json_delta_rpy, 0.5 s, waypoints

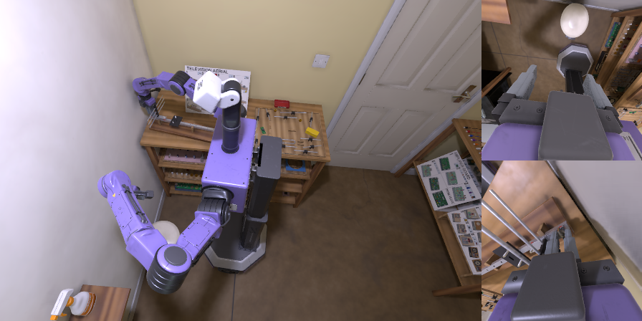R 615 -453 107, 0 0 -100, 90 -43 0, 14. L 380 251 322, 0 0 -100, 0 -100 0, 94. Base. Camera -23 563 1233, 3 -56 -83, -99 -13 6

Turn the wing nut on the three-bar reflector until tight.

{"right": {"position": {"x": 0.2, "y": 0.2, "z": -0.4}, "rotation": {"roll": 0.0, "pitch": 0.0, "yaw": 17.0}, "grip": 0.09}, "left": {"position": {"x": -0.1, "y": -0.2, "z": 0.1}}}
